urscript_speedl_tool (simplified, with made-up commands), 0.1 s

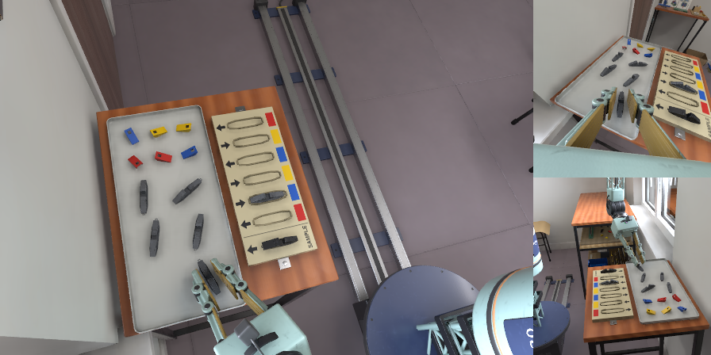R -9 756 124, -44 61 67, 84 0 55, 28. Base. Camera 805, 12 91 40, 99 -13 0

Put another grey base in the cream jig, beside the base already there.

speedl(in_tool([-0.031, 0.001, 0.025, 0.00, 0.00, 0.00]), a=5)
rq_move(214)
set_base([0.000, 0.000, 0.00])
